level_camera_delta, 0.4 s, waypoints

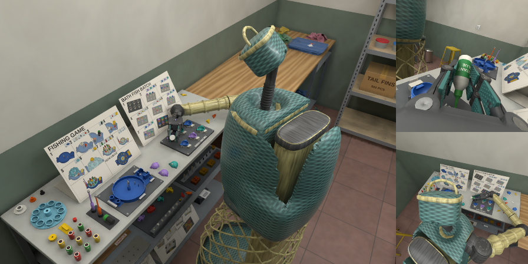R -106 1061 1320, -5 9 -99, -100 1 5, 29. Camera 1137, 2 61 79, 100 -3 0

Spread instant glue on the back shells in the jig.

R500503500500500500472
